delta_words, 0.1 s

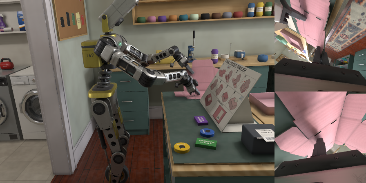R 381 487 1464, 60 71 37, 4 -49 87, 0. L 375 380 1613, 59 74 -31, 4 35 94, 2. Base. Camera 1375, -2 30 95, 100 5 0

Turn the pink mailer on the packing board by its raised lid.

R left 1 down 3 away 1 tipleft 1 L up 6 near 23 tipaway 10 close 2 B500500500
